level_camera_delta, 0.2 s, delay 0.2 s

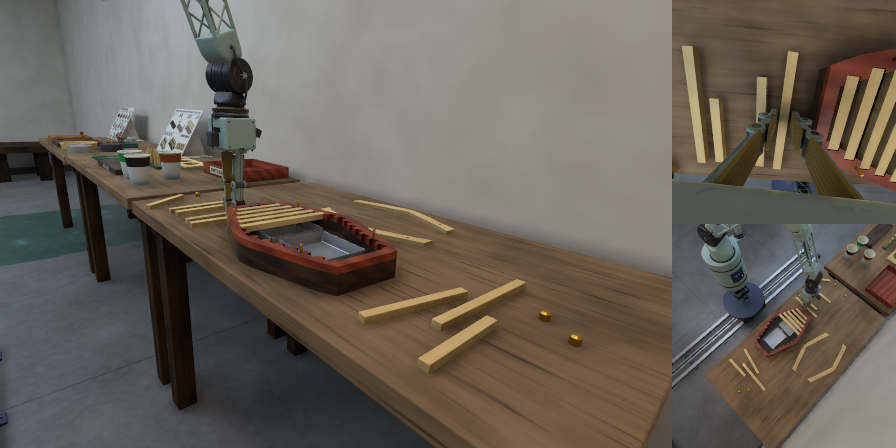R -266 273 1018, 0 100 0, 61 0 -79, 28. Camera 307, 1 29 96, 100 -4 0

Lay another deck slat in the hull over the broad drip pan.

R500504500500500500500
